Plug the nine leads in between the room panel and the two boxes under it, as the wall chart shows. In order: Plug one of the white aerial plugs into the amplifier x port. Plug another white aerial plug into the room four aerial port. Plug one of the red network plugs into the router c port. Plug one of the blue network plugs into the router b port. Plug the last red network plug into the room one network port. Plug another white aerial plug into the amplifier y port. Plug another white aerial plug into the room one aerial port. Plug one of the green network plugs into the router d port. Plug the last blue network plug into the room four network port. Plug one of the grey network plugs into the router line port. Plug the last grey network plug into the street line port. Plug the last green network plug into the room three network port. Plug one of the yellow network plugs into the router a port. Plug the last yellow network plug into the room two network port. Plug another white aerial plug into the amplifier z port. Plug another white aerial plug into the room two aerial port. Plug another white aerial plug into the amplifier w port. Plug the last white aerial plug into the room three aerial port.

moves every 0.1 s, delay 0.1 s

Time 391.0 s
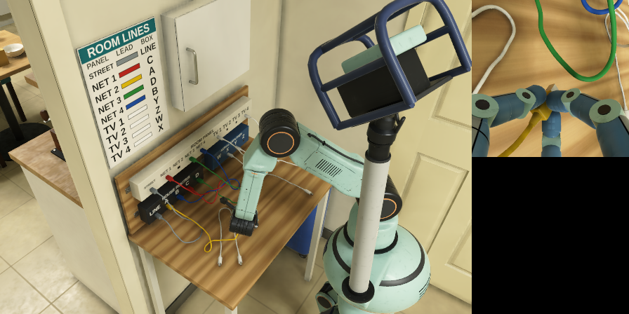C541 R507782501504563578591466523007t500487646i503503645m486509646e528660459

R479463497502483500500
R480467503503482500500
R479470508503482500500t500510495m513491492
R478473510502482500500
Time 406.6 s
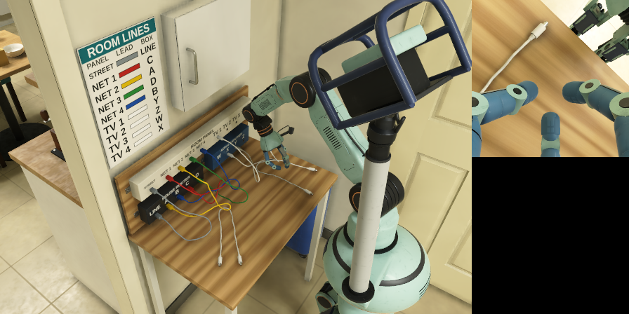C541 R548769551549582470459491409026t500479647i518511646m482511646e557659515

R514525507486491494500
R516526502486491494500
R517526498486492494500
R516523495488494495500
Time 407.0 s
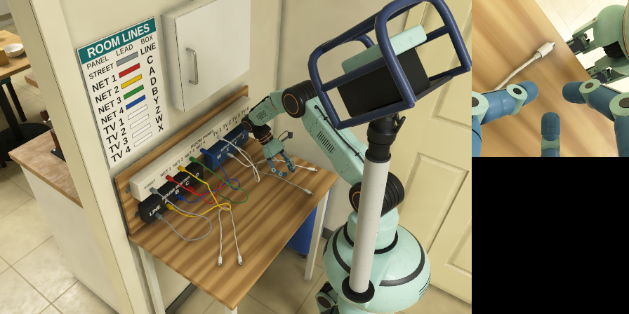C541 R556781553562568460471472408026t500479647i518511646m482511646e552678526

R514520494490496496500
R511516494494499497500
R509512495497500497500
R505506497
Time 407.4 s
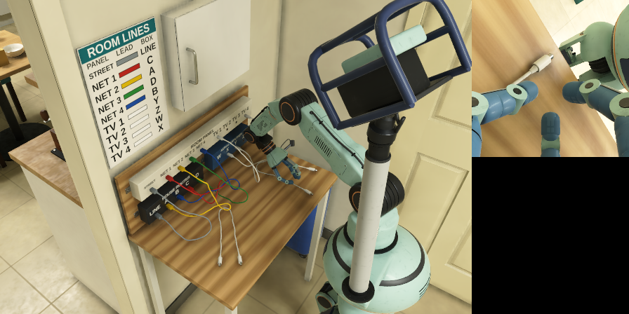C541 R561788551566561455472464411026t500479647i518511646m482511646e552685529

hold
hold
R511505497499503500500
R522509493499506500500
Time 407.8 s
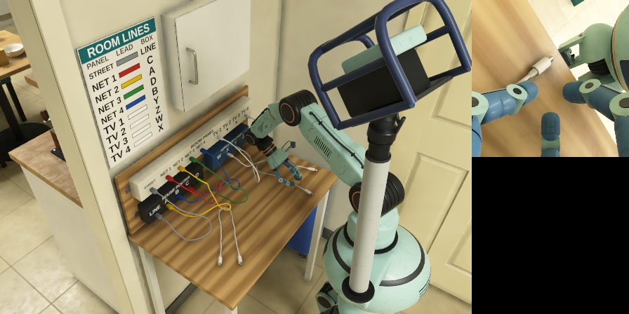C541 R563789550566559454471464412026t500479647i518511646m482511646e553686530

R526510492500506501500
R524510492500506501500
R516512494
R508514496
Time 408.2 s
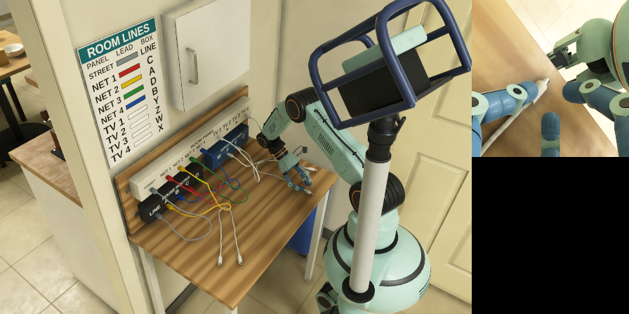C541 R573793546561560448464463414026t500479647i518511646m482511646e557685532

R503511498
R501508498
R500507499
R500506500
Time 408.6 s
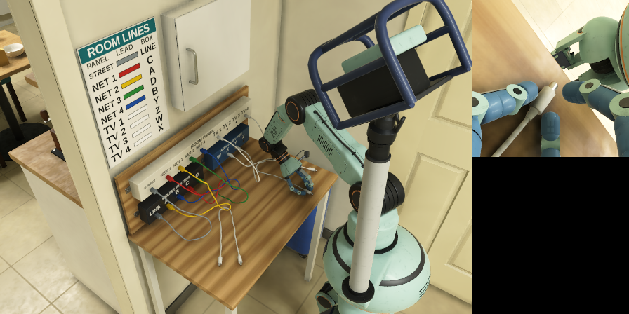C541 R574798545561560448464463414026t500479647i518511646m482511646e557688534

R500504500m499500501
Rm499499501
Rm498498501
hold
Rt500508501i491494501m508493501
Rt500519496m514490494
R500503500t500517496i492495500m512491494
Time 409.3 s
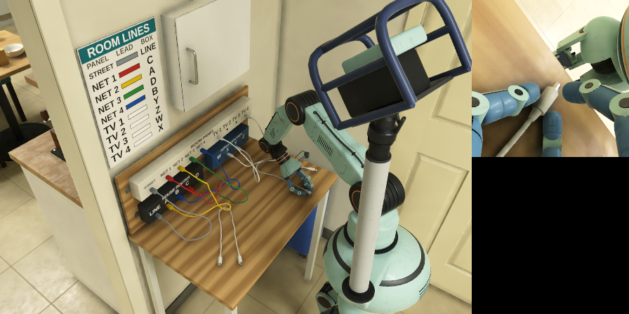C541 R574799546562560449464464414022t500482646i517510647m485511646e557689534

Rt500510497m507492495
Rt500506498m505488495
hold
Rm506488495
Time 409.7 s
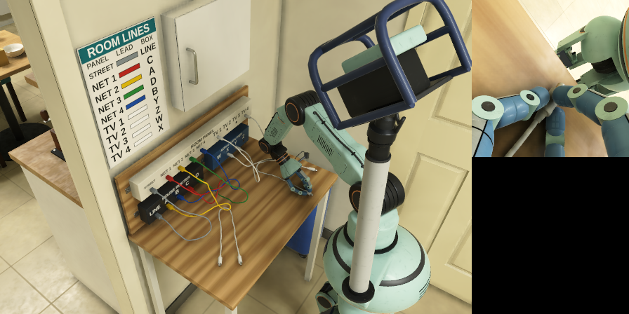C541 R574799546561560449464463414009t500490646i510506647m489512646e557690534

hold
hold
Rm507489495
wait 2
R500502500
R500503500
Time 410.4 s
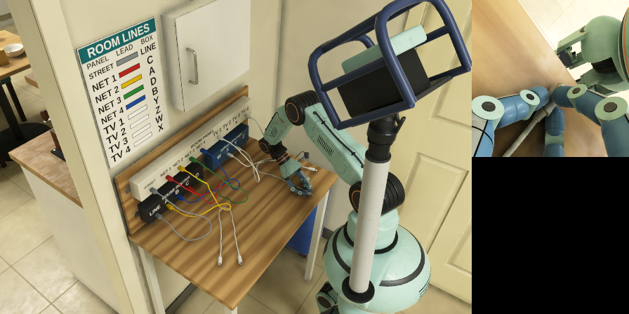C541 R574799546561560449464463414009t500490647i509505647m489511646e557689534

hold
R500502499
R500499499
R500496500
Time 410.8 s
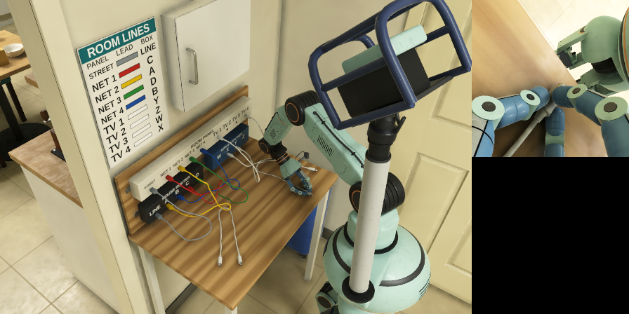C541 R574799546562560449464463414009t500490647i509505647m489512646e557690534

R500493500
R500490500t500510496
R500488500t500512496
R500488500
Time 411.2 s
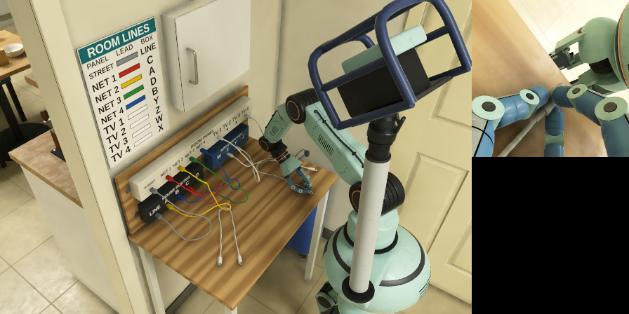C541 R574796546561560449464463414009t500489647i509505647m489511646e557687533

R500493500
hold
hold
R500492500501501500500
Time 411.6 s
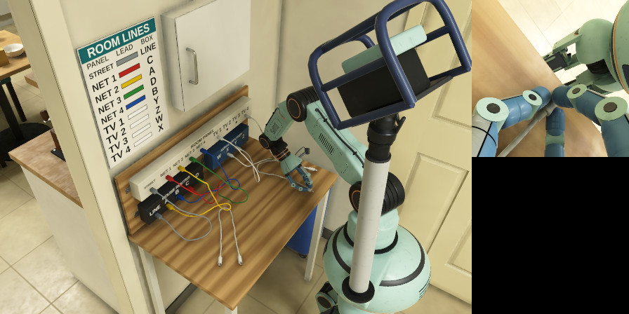C541 R574793546561560449464463414008t500491648i509505647m489512647e558685533

R500484500502502501500
R499479500504506503500
R497476501505510505500
R496473502506513507500
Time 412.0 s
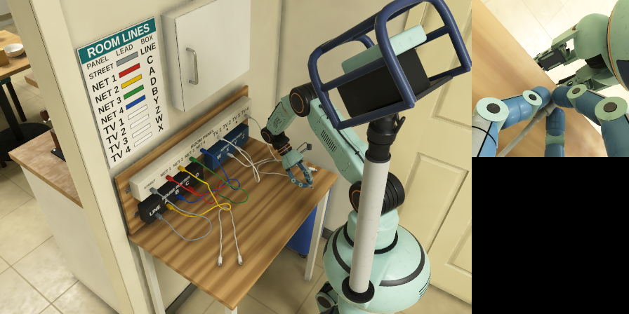C541 R573785546554565447458466416008t500491648i509505647m489512647e562675530

R496472503507514508500
R495473503507515507500
R493475503507516507500
R493476503507516508500
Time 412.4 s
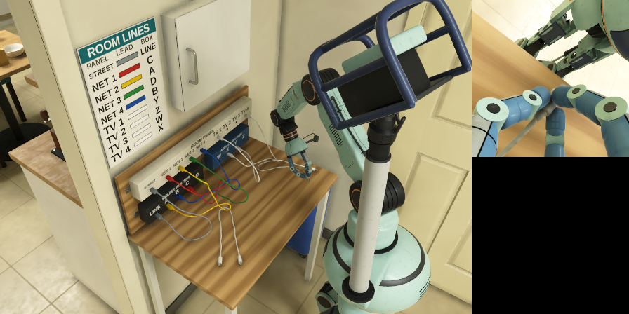C541 R570774547534576445444470423008t500491648i509505647m489512647e570662526

R493477503506516508500
R493479503506516507500
R493479503506516507500
R493480503505516507500
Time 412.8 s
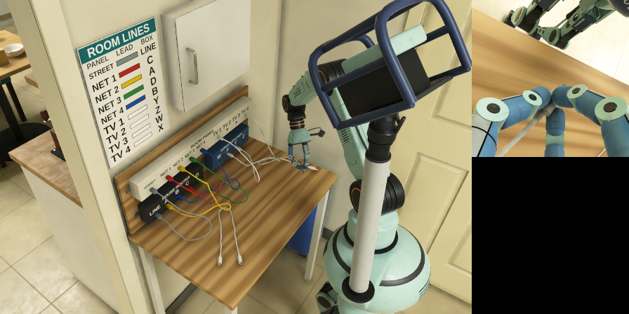C541 R567766548515584447431470434008t500491648i509505647m489512647e575654521

R492481503505517508500
R491481503505517508500
R492481502504517507500
R492482503504517507500
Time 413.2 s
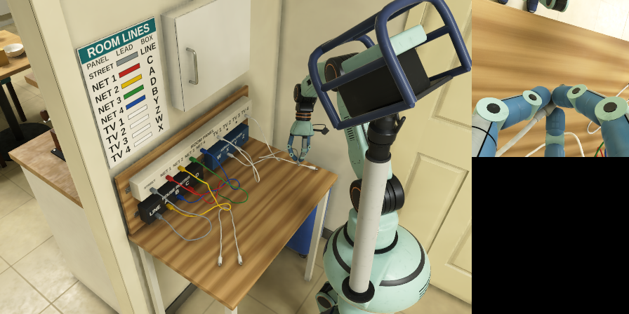C541 R562756549490588454419466453008t500491648i509505647m489512647e583644514

R491483504504517507500
R490483504503518508500
R490483504503518508500
R490484505503517507500
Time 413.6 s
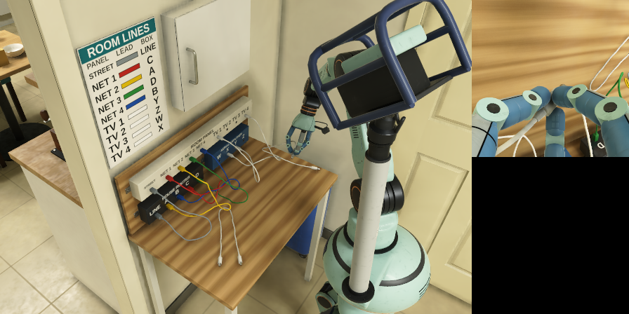C541 R557749552469588464413459473008t500491648i509505647m489512647e587638507

R489485505502517507500
R487485506501517508500
R487486507501517508500
R486489508500517508500
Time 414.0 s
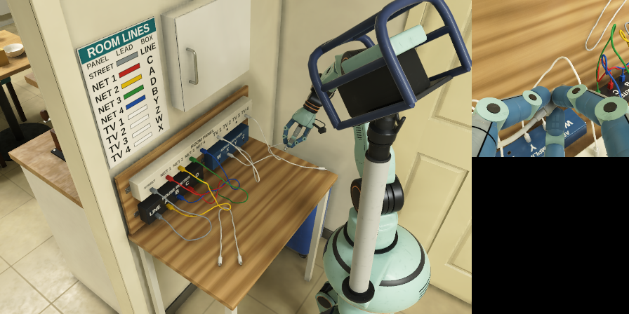C541 R551742555452585477414450494008t500491648i509505647m489512647e589635502

R484490509500517508500
R483493511499518508500
R483497512498517507500
R483501512496517507500
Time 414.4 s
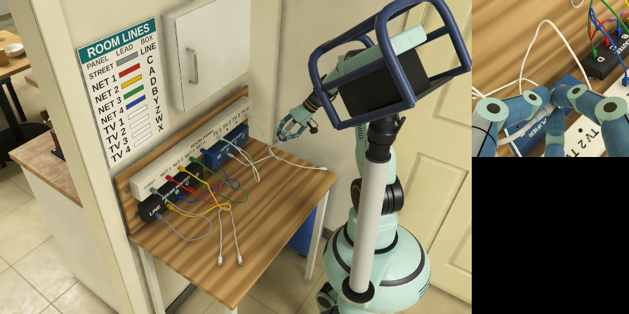C541 R544739559440579488420441515008t500491648i509505647m489512647e590633500

R483504512495517507500
R485508513494517507500
R486512512493517506500
R488515511493516505500
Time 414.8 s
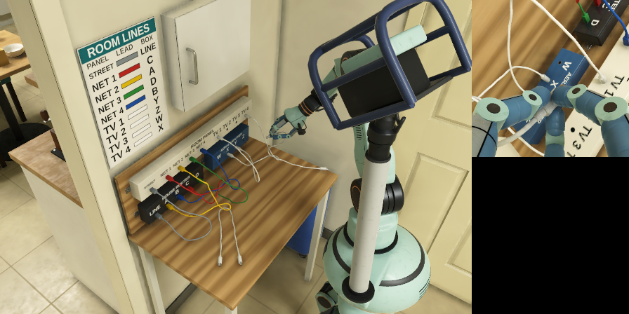C541 R537741565431572499433437539008t500491648i509505647m489512647e589635502

R489517509493516505500
R491519508492516504500
R493519508491516504500
R493521507491517503500
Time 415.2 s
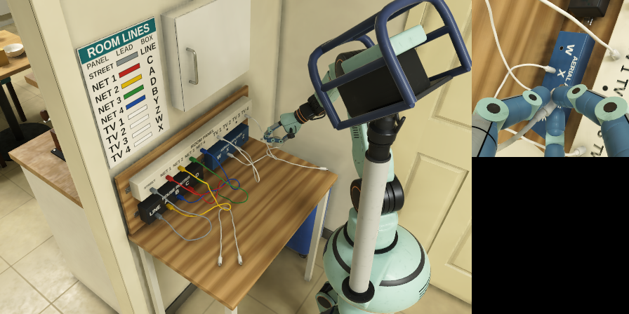C541 R532749569427568507449439561008t500491648i509505647m489512647e586639508

R494522506491516503500
R495523506491516502500
R496523506491516502500
R495524507491516502500
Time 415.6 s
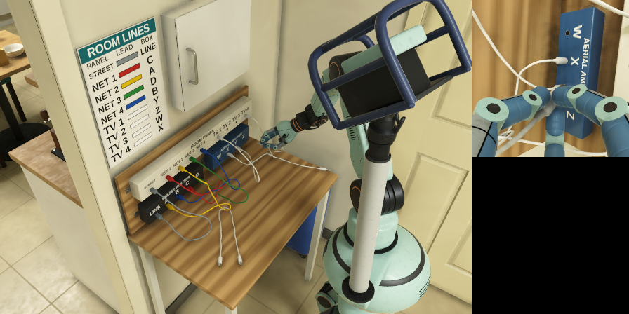C541 R530759572427567516469447579008t500491648i509505647m489512647e584644513

R494526508491517501500
R493526510491516501500
R491527512492516501500
R487525518493517502500
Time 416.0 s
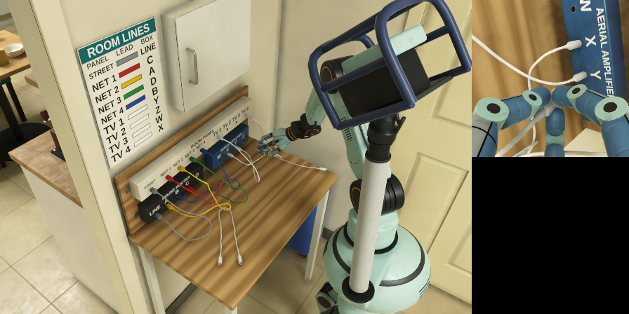C541 R527770576431568524491459591008t500491648i509505647m489512647e579650519

R484522526495517503500
R483519536497516503500
R484515543500514504500
R488512541502509503500
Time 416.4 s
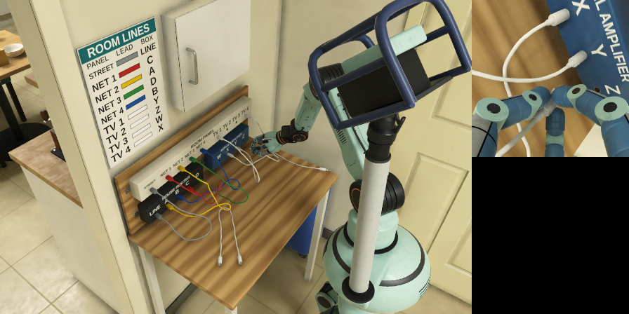C541 R519781592435567537517466592008t500491648i509505647m489512647e572663528

R493510535504504502500
R496507528505502502500
R497505521
R498504513502500501500
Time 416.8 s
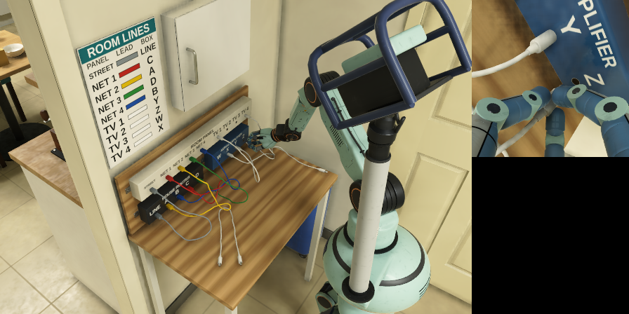C541 R517784605435563542522463590008t500491648i509505647m489512647e571671533

R499502508502500500500
R500501504
hold
hold
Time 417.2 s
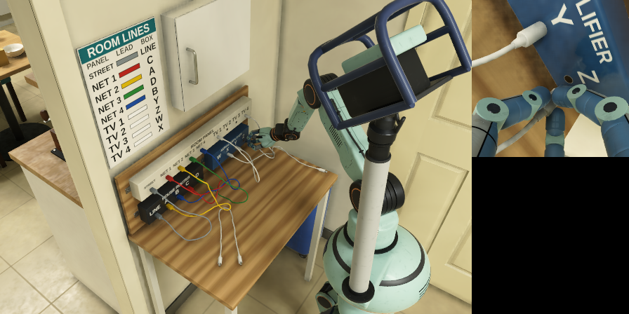C541 R516785607435563543522461589008t500491648i509505647m489512647e571673533

hold
hold
R496499503501496502500
R493498504501493502500
R495499504
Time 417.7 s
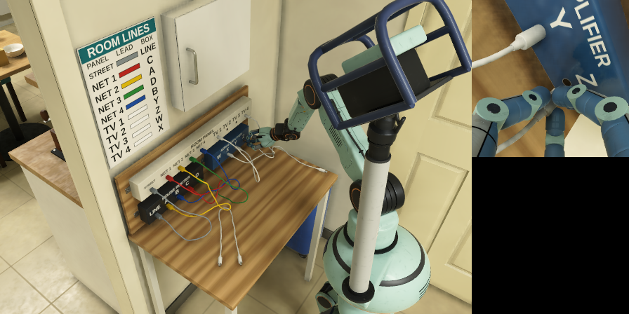C541 R515785607433561541519461590008t500491648i509505647m489512647e571674534

R497500503500498501500
R497501503
R498502502
R498502502
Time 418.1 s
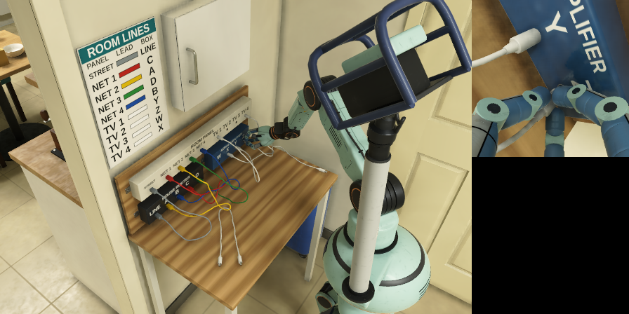C541 R514785609431561539517461590008t500491648i509505647m488512647e571675535

hold
hold
R498501502
hold
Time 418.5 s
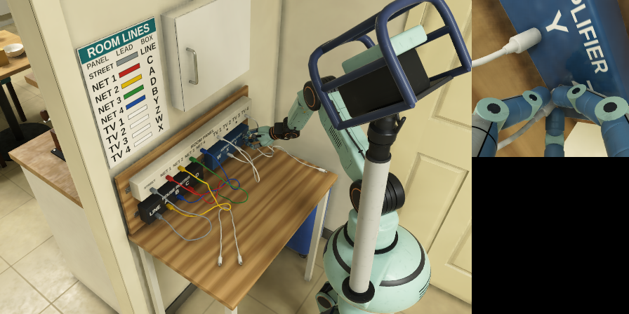C541 R514785609431561539517461590008t500491648i509505647m488512647e571676535

R497500502
R496499503
hold
R497500502
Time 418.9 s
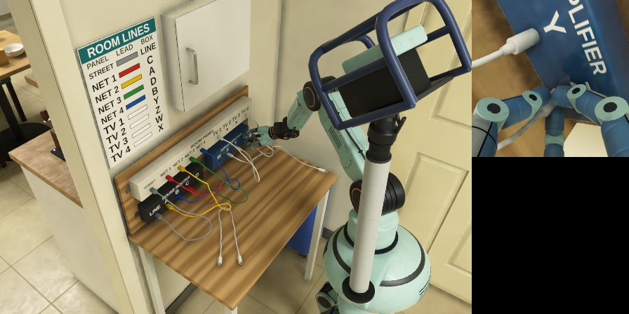C541 R513785609431561539517461590008t500491648i509505647m488512647e571676535

R497500502500500500500
hold
hold
hold
R497501503
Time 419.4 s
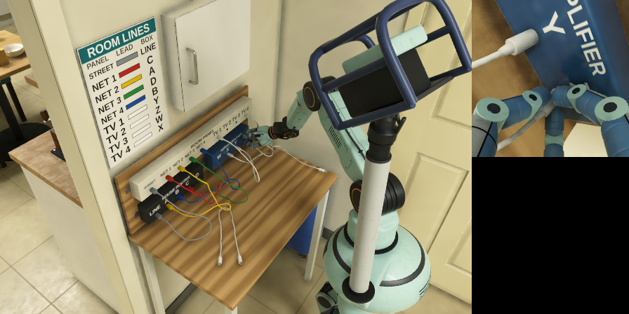C541 R513785609431561539517461590008t500491648i509505647m488511647e571676535

R496501503
hold
R496500503
hold
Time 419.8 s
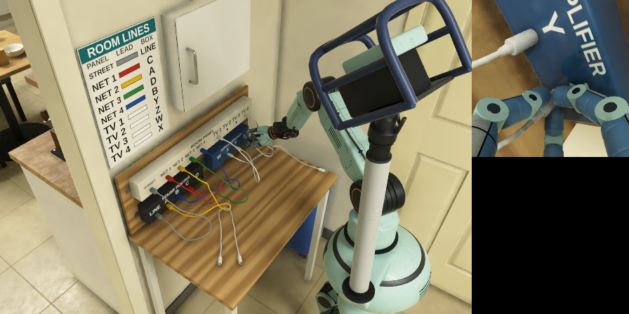C541 R513785610431561539517461590008t500491648i509505647m488511647e571677535

hold
Rt500511492i498499500m507492499
Rt500522483m516487489
hold
Rt500519486m517486488
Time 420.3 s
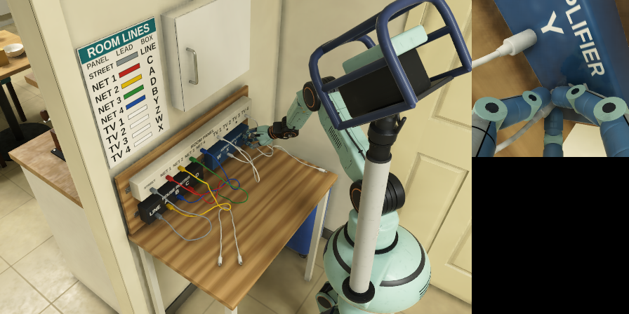C541 R513785610431561539517461590007t500493646i508505647m487512648e571677535

Rt500516488i499498499m517484488
Rt500515490i498496499
Ri497494498
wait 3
R497500501
hold
R496500502
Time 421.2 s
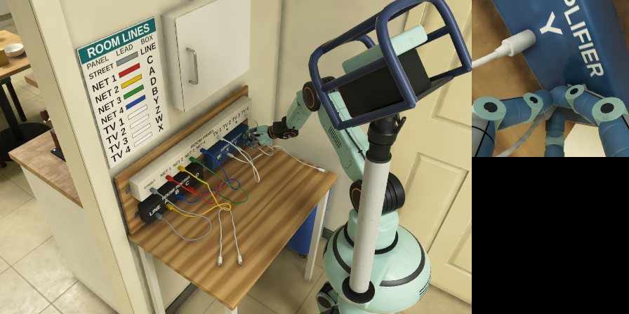C541 R513785610431561540517461590006t500494644i508504647m487512647e571677535

hold
R496500502
Ri499500500
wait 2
Ri499499499
R497500501
hold
R497500502
R496501503
R495502503
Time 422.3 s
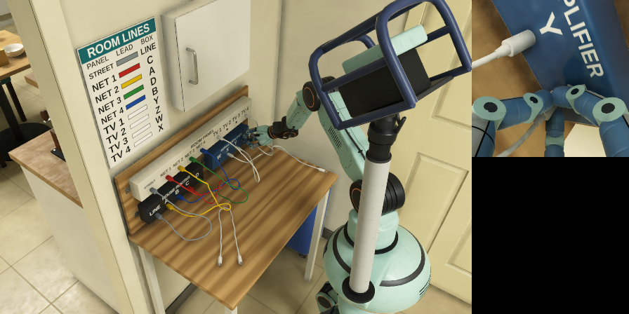C541 R513785610432561539517461590006t500494644i508505647m487513646e570676535

R495502503
hold
Ri497498499
Ri496497499
Rt500497500i508504499m498497500
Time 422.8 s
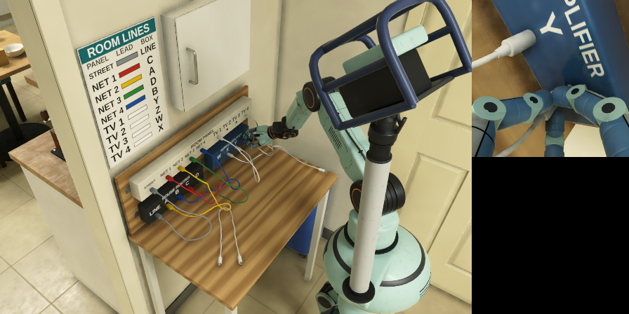C541 R512785610431561540517461590006t500494644i508505647m487513646e570677535

R497501502t500482503i511506499m496498500
R500500500500500501500t500480503m495497500
R503502498501502503500t500482502i505503500m496497500
R505503497503504505500t500497500m496497500
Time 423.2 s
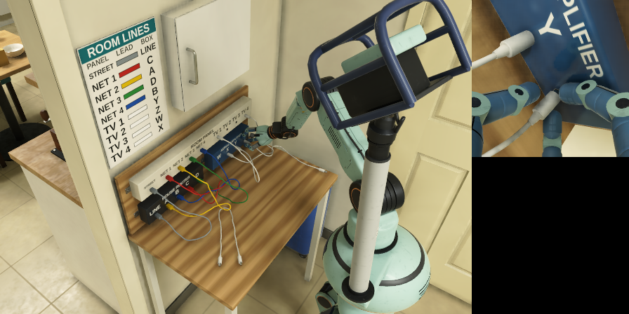C541 R512785610431560540518461590025t500478647i516509646m484511647e570677535

R506504496504505506500t500504500i500500501
R506504497504506506500t500506500
R505503498503505505500t500504500m501500500
R503502498502503503500m502501500
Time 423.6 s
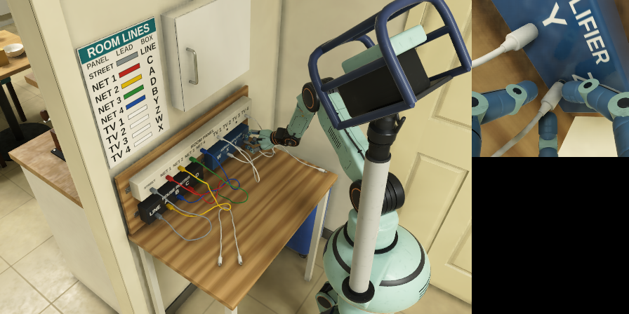C541 R515786609430552549528458586025t500479647i517510647m481508646e570678536

R502501499
R501500500501501501500
hold
R500500500500500500500
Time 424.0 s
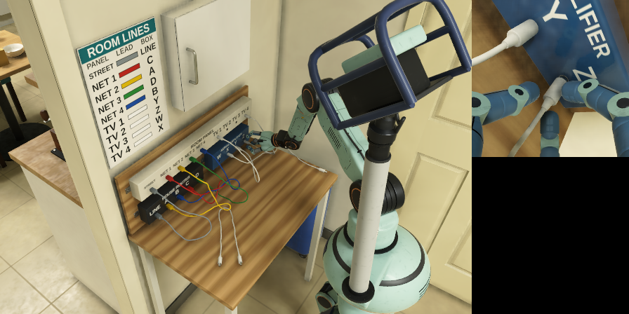C541 R516787609430550551531457585024t500480647i517510647m483509646e570679536

hold
Rt500505500i495497500m504498500
hold
Rt500505500i495497500m504498500
Rt500505500i495497500m505498500
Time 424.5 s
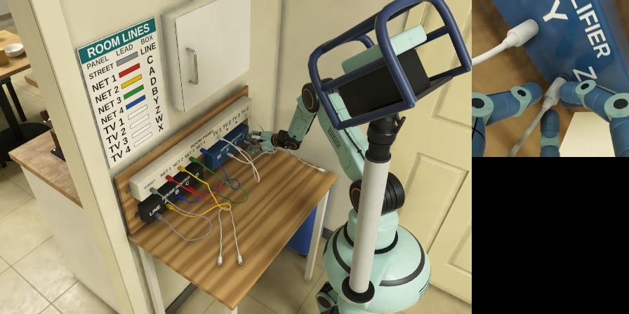C541 R516787609430550551531457585016t500485647i514508647m486508647e570679536

Rt500505500i495497500m504498500
Rt500505500i499499499m504498500
Rt500500499m505497500
Rt500507497i490494495m508495496
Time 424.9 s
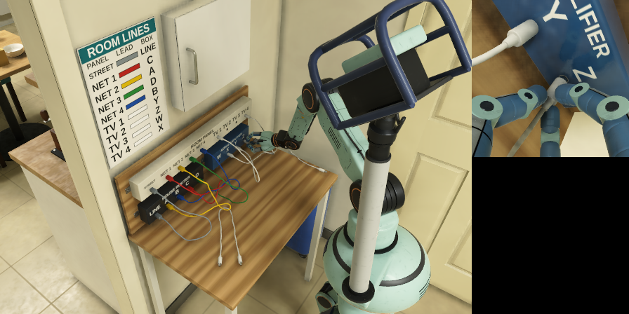C541 R516787609430550551531457585010t500488648i512507648m489506647e570679536

Rt500507496i489494495
Rm507496495
hold
R499500500
R499499500
R498498501
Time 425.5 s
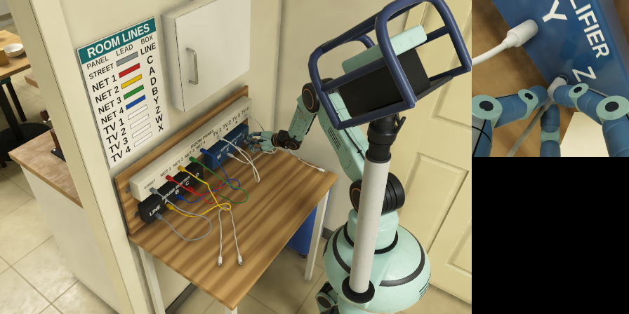C541 R516786609430550551531457585007t500489647i510506647m490506647e570678536

R496498502
R495498503
R494499505
R493499506
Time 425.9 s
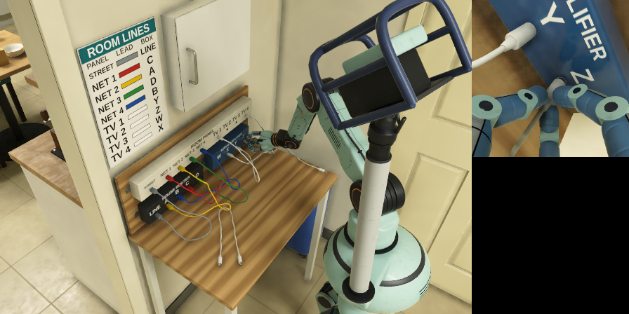C541 R515786609430550551531457585007t500488647i509506647m489505646e570678536

R492499506
R492499507
R493499505
R494497504
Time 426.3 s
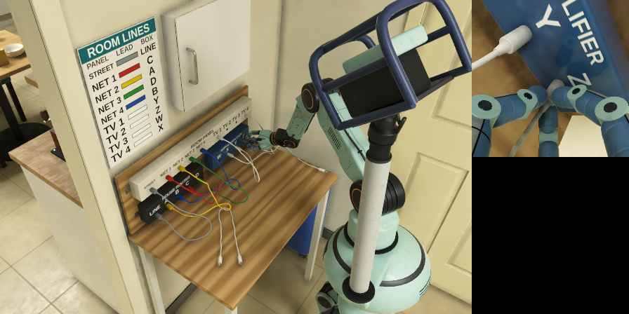C541 R514786610430551551531457585007t500488646i509505646m489504646e570678536

R494497504
R496498503
R498499502
R499500501
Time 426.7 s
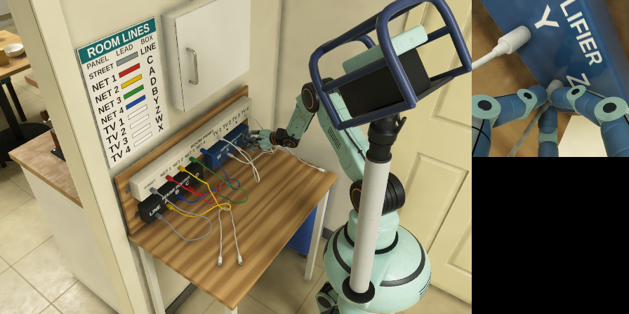C541 R514785610430551551531457585007t500488646i508505646m488504646e570678536

R501500500
R501500500
hold
hold
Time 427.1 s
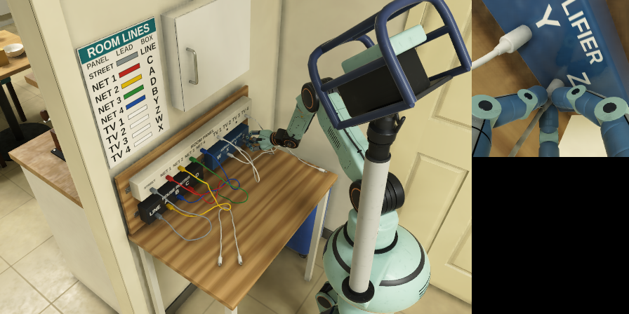C541 R514785609430550551531457585006t500488646i508505646m489505646e570678536

Rt500505498i495496497m507498497
R499500500t500499499i501500499m501501499
Rt500493500i508504500m495505500
Rt500491500i510505500m493506500
Rt500491501i510505501m492506501
R500499500t500495500i505503500m495503500
